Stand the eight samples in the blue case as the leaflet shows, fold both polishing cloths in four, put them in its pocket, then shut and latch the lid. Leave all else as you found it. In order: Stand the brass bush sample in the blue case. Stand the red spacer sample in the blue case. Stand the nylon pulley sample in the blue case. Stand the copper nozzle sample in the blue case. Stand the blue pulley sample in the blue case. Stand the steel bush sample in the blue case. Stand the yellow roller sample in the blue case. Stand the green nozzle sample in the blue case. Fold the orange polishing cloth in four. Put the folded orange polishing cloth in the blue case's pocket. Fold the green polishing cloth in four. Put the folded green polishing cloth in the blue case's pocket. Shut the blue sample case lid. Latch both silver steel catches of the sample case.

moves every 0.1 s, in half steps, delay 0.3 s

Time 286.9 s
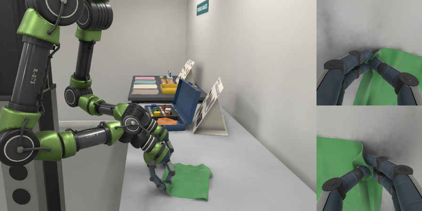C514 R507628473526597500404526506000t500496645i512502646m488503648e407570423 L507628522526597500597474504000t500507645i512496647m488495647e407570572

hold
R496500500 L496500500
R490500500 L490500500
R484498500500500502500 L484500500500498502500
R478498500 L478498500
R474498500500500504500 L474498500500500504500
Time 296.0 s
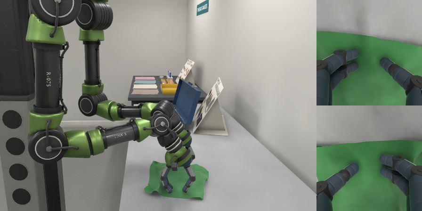C514 R517630471500600500401500514033t500475645i512525646m488525646e422575437 L523630515501600500599499489033t500526646i512475647m488476646e428575555

hold
Rt500505500i500495500m500495500 Lt500495500i500505500m500504500
hold
Rt500505500 Lt500495500m500504500
Rt500505500i500495500m500496500 Lt500495500i500505500m500504500
Rt500505500i500496500m500496500 Lt500495500i500505500m500504500
Ri500496500m500496500 Lt500495500m500504500
Rt500504500i500496500m500496500 Lt500495500i500505500m500504500
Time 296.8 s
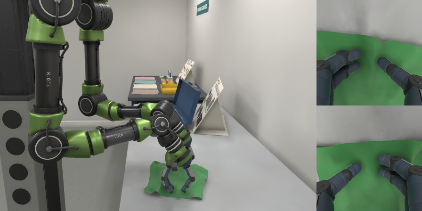C514 R517630471500600500401500514024t500480645i512520646m488520646e422575437 L523630515501600500599499489024t500521646i512480646m488480646e428575555

Rt500504500i500496500m500496500 Lt500495500i500505500m500504500
Rt500504500i500496500m500496500 Lt500495500m500504500
Rt500504500i500496500m500496500 Lt500495500i500505500m500504500
Rt500504500i500496500m500496500 Lt500496500i500505500m500504500
Rt500504500i500496500m500496500 Lt500496500m500504500
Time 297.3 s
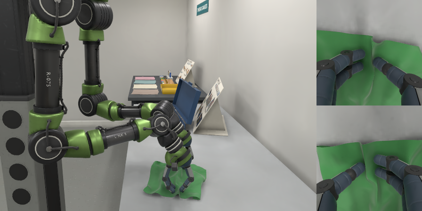C514 R517630471500600500401501514011t500486645i512514646m488515646e422575437 L523630515501600500599499489010t500513645i512487646m488485646e428575555

Rt500504500i500496500m500496500 Lt500496500i500505500m500504500
Rt500504500i500496500m500496500 Lt500496500i500505500m500505500
Rt500504500i500496500m500496500 Lt500496500i500505500m500505500
Rt500504500i500495500m500496500 Lt500495500i500505500m500505500
Rt500504500i500495500m500495500 Lt500497500i500506500m500505500
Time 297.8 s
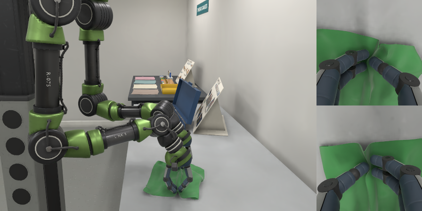C514 R517630471500600500401500514000t500492645i512509646m488509646e422575437 L523630515501600500599499489000t500507645i512492647m488491646e428575555

Rt500499500i500494500m500494500 Lt500499499i500502499m500506499
Rt500500499i500499499m500494499 L498504502t500497499i500504499m500502499
Rt500505498i500495498m500496498 Lt500488495i500509496m500508496
R500504500t500514494i500490495m500491495 Lt500481490i500515493m500513493
Rt500521489i500484492m500486492 Lt500476486i500520490m500518491
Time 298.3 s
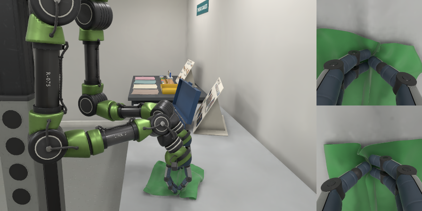C514 R517630471500600500401501514000t500492646i512507648m488506648e422575437 L522630515501600500599499489000t500507646i512494648m488495648e428575555

Rt500523487i500482491m500483491 Li500519490
Rt500522488
hold
hold
R498498500 L498498500
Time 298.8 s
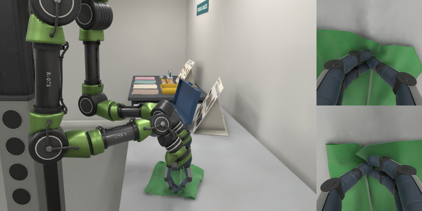C514 R518630471500600500401500514000t500494645i512506647m488505647e422575437 L523630515501600500599499489000t500505645i512496647m488495647e428575555

R498490500 L498490500
R498476498 L498476500
R498464498 L498460502502502500500
R496450500500498500500 L496448502
R496442504 L494438504
R494436506500498502500 L490436506500498502500
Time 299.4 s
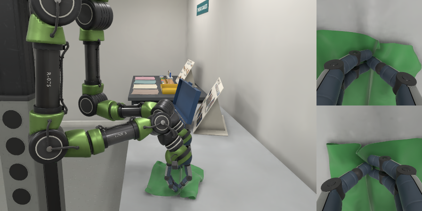C514 R518627471500600500401500514000t500495645i512506647m488505646e422575437 L523627515500600500599500489000t500505645i512496647m488495647e428575555

R494434508500496502500 L488434510500496502500
R492434512 L484434512
R490436514500494500500 L482434514500496500500
R488436514500494500500 L480436516500494500500
R488436516500494500500 L480436516500494500500
